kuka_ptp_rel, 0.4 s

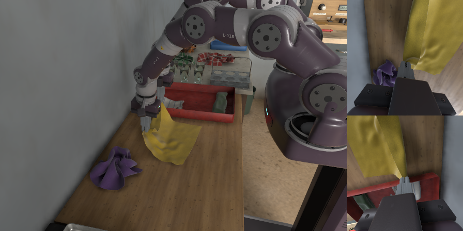R joints 0 48 24 70 0 34 -90, 552 -187 908, 6 0 -100, 100 1 6, 1. L joints -21 56 22 61 0 35 -69, 552 -1 884, 10 -4 -99, -99 -1 -10, 2. Torso joints 776. Base. Camera 251 685 1419, 23 -81 -55, -97 -26 -2

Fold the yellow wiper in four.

R: PTP_REL {A1 0.05, A2 1.58, A3 -0.41, A4 -1.51, A5 0.03, A6 0.09, A7 -0.11}
R: GRIP(0.0)
L: PTP_REL {A1 0.24, A2 1.83, A3 -0.72, A4 -1.75, A5 0.05, A6 0.63, A7 -0.27}
L: GRIP(0.0)
